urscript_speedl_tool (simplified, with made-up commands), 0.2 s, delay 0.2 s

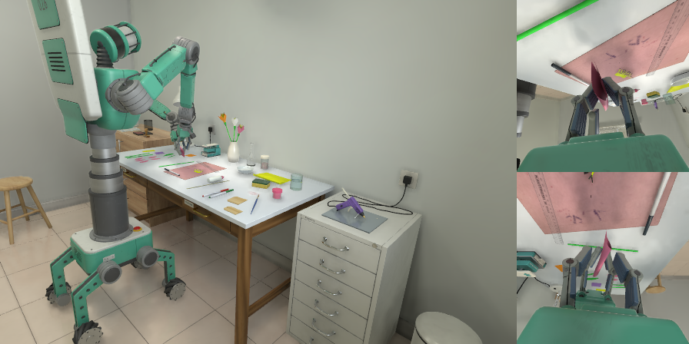R -402 405 1682, -16 95 26, -85 0 -52, 37. L -418 442 1704, 30 82 -49, 85 0 52, 3. Base. Camera 1170, 1 30 95, 100 -5 0

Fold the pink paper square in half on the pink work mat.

right: speedl(in_tool([-0.001, 0.001, 0.002, 0.00, 0.00, 0.00]), a=5)
right: rq_move(174)
left: speedl(in_tool([0.000, 0.000, 0.000, 0.00, 0.00, 0.00]), a=5)
left: rq_move(244)
set_base([0.000, 0.000, 0.00])
